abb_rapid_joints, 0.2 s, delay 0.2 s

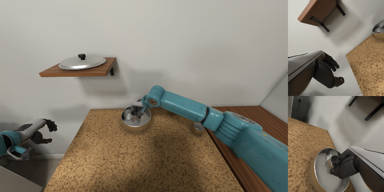R joints 79 17 -72 83 52 -63 28, 594 8 889, 1 2 -100, 80 60 2, 0, tips 15 39 124, 21 52 125, 4 55 125. L joints 54 97 -62 137 23 -49 80, 459 388 932, 30 4 -95, -95 -12 -30, 31, tips 15 -24 124, 21 -70 126, 4 -70 125. Torso joints 254. Base. Head -3 35. Camera 178 -4 1325, 81 -4 -58, -5 -100 0
T_ROB_R: MoveAbsJ [78.9,16.8,-72.4,82.9,52.0,-63.3,27.9], vmax, fine, tool0;
T_ROB_R: g_MoveTo 0.0;
T_ROB_R: Set_thumb [15.1,38.8,124.3];
T_ROB_R: Set_index [20.8,51.8,125.5];
T_ROB_R: Set_middle [4.1,54.7,125.3];
T_ROB_L: MoveAbsJ [53.7,96.5,-62.1,136.7,23.5,-48.7,79.7], vmax, fine, tool0;
T_ROB_L: g_MoveTo 30.8;
T_ROB_L: Set_thumb [15.0,-23.9,124.4];
T_ROB_L: Set_index [20.7,-69.8,125.8];
T_ROB_L: Set_middle [4.4,-69.6,125.4];
Set_torso [253.6];
Set_base [0.0,0.0,0.0];
Set_head [-2.8,35.4];

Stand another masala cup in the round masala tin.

T_ROB_R: MoveAbsJ [79.2,10.0,-73.0,76.5,51.6,-62.2,26.3], vmax, fine, tool0;
T_ROB_R: Set_thumb [16.2,51.5,119.9];
T_ROB_R: Set_index [20.1,43.2,122.1];
T_ROB_R: Set_middle [4.4,50.0,123.3];
T_ROB_L: g_MoveTo 30.5;
T_ROB_L: Set_index [20.7,-69.0,125.8];
T_ROB_L: Set_middle [4.4,-68.8,125.3];
Set_head [-2.8,35.3];
